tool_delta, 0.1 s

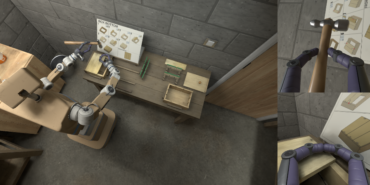R -360 1303 810, -56 3 83, 83 0 56, 0, tips 0 -6 130, 0 6 130. L -424 1121 801, 77 -21 61, 21 97 7, 15, tips 0 15 144, 0 -17 147. Base. Camera 1385, -1 95 31, 100 1 0

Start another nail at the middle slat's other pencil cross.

R500500500t500503499i500494496 L499499499501500500485t500474487i500539477 B500500500
